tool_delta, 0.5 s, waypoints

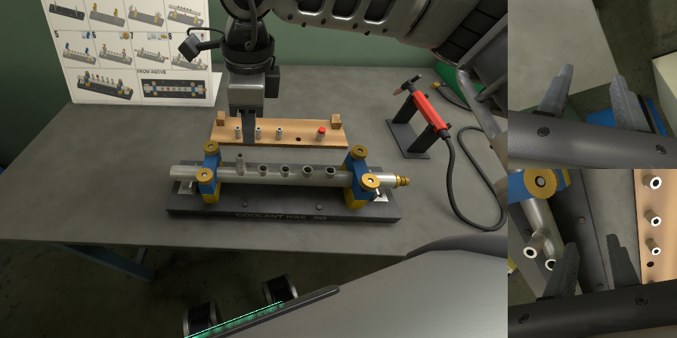R -8 265 286, 0 100 -1, 5 1 100, 31. L -412 167 134, -8 99 6, -62 -1 -79, 41. Base. Head -17 54. Camera 385, 0 80 59, 100 0 0

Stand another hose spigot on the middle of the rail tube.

R485586546499500500499 L500500500 B500500500 E500500
